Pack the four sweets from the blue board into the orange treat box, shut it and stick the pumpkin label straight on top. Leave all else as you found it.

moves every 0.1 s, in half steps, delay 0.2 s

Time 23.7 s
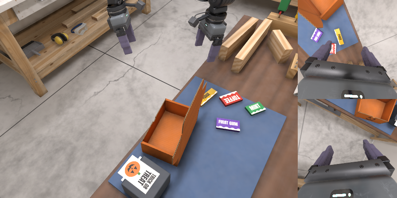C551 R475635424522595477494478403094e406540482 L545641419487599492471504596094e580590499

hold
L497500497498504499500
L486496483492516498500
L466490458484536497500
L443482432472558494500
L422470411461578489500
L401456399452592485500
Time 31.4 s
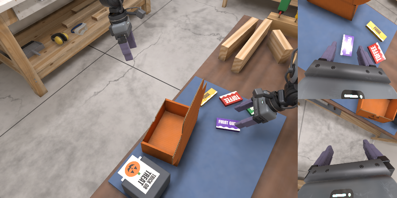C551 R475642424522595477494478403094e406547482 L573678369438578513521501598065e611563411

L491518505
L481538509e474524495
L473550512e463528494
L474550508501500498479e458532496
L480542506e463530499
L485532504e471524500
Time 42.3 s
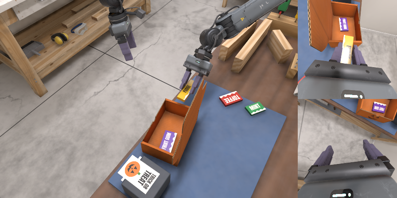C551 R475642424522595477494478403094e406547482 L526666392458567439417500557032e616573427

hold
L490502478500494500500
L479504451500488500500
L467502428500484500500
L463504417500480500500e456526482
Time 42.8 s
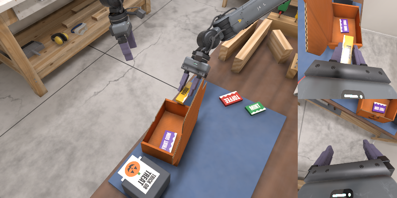C551 R475642424522595477494478403094e406547482 L525667389460567437416500554032e615574427

L461506412500480500500
L461510412500480500500
L466522421500484500500
L468534430500488500500
L472548441
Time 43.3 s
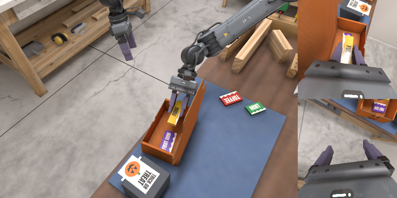C551 R475642424522595477494478403094e406547482 L514669365472567431407500538032e603582423

L478556452501498498500
L483554466
L488548474500500500514
L493536486
L498526495
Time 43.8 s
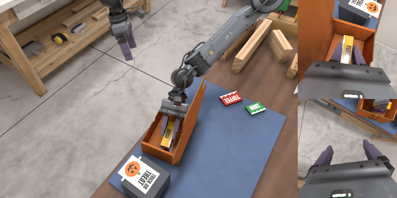C551 R475642424522595477494478403094e406547482 L507684351475567430406500534032e582591423

L499512497
hold
hold
hold
hold
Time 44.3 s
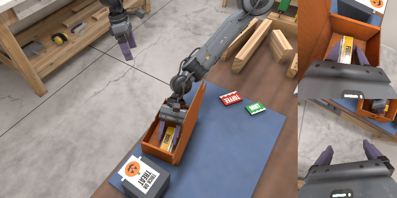C551 R475642424522595477494478403094e406547482 L507687350475567430406500534046e579592423

hold
L505478509
L509452519
L520434533
L525428551500502500500
L532440570500508500500
L535456582500514500500
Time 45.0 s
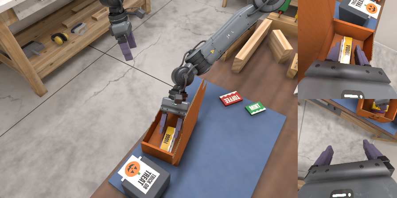C551 R475642424522595477494478403094e405547482 L510676356475567430406500534046e593586422

L540476591499518502500
L542490596499522502500
L542498596497524501500
L542498596497524501500
L542498596500524500500
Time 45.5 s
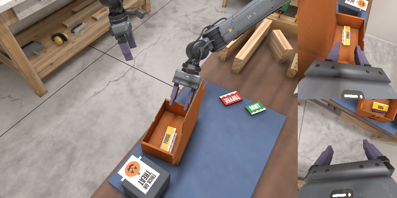C551 R475642424522595477494478403094e405547482 L521667380464566435412500548046e611576425

L545498593500526500500
L554502584499526502500
L568506573499528502500
L582512547497528501500
L592520520497528501522
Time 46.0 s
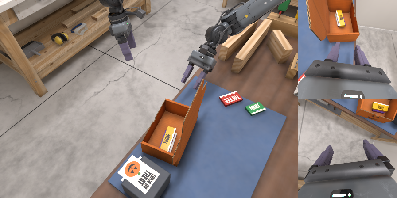C551 R475642424522595477494478403094e405547482 L532667403450566444425500566046e620569428

L596524502500526500500
L597524490500524500500
L598526488500524500500
L596526487500524500500
L592524487499522502500
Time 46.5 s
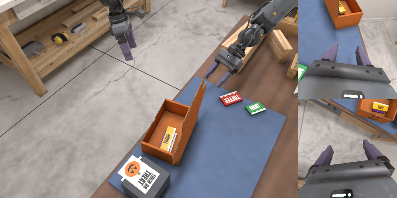C551 R475642424522595477494478403094e405547482 L558672408437565458444500583063e627558426

L585522488499520502500
L564516494500516500500
L540510494500510500500
L520506496
L505502498500502500500
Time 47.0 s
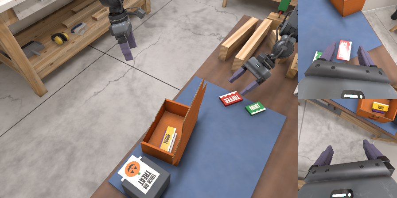C551 R475642424522595477494478403094e405547482 L582678405429564472463500593068e628558428

hold
L500500500
L497504501
L486520496
L474538490
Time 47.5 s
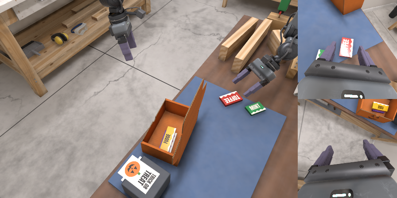C551 R475642424522595477494478403094e406547482 L584679405428564473465500594068e628558428

L468546488
L472544489501500498480
L477534492
L484524492
L493514497
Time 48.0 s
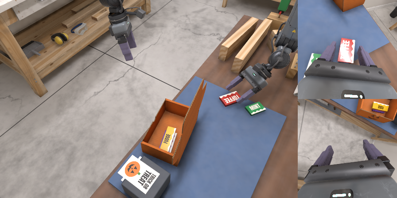C551 R475642424522595477494478403094e406547482 L578688403428564473465500594068e623567430

hold
L500500500498500499495
hold
hold
hold
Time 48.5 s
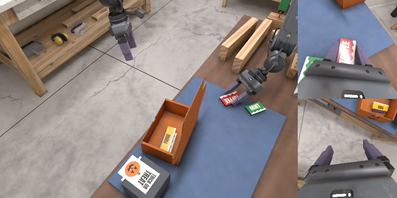C551 R475642424522595477494478403094e406547482 L575691402428564473465500594051e621570431

L502478501
L504450502
L509422500
L505406504502498501500
L472416503502490501500
